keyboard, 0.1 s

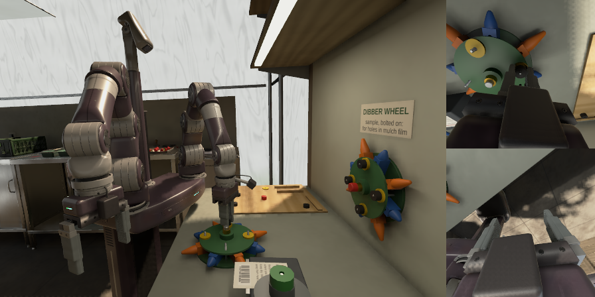R -255 256 408, 0 100 -1, -43 0 -91, 94. L -2 345 692, 0 100 0, 49 0 87, 24. Base. Camera 403, -1 15 99, 100 4 0

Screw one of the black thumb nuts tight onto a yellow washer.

L> r1 e6 x24
